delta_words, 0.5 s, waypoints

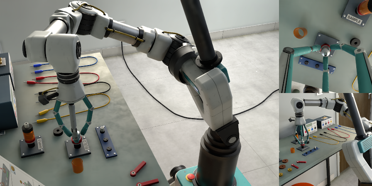R -189 710 790, 0 100 0, -18 0 98, 30, tips 0 -21 200, 19 10 200, -19 11 200. Camera 766, 0 57 82, 100 0 0

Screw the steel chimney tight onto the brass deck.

R right 0 ccw 71t500500500i500500500m500499500
